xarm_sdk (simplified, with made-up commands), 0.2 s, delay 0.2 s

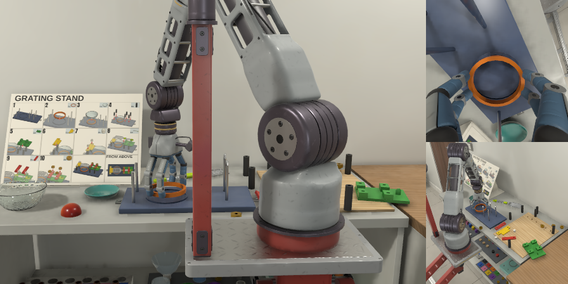R 642 272 887, 0 -1 -100, -87 50 0, 89, tips 19 -54 147, 18 51 147, -18 52 147, -18 -54 147. Base. Camera -543 214 1281, 97 -6 -22, -6 -100 0
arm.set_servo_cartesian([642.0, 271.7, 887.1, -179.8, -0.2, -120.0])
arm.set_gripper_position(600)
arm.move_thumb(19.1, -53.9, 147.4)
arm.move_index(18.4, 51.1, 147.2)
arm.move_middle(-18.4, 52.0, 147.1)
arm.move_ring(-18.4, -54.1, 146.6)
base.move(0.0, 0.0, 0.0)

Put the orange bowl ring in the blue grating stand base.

arm.set_servo_cartesian([642.4, 272.0, 882.4, -179.7, -0.1, -120.0])
arm.set_gripper_position(502)
arm.move_thumb(18.5, -29.3, 146.3)
arm.move_index(18.4, 11.5, 141.0)
arm.move_middle(-18.4, 11.9, 141.1)
arm.move_ring(-18.4, -9.7, 139.7)
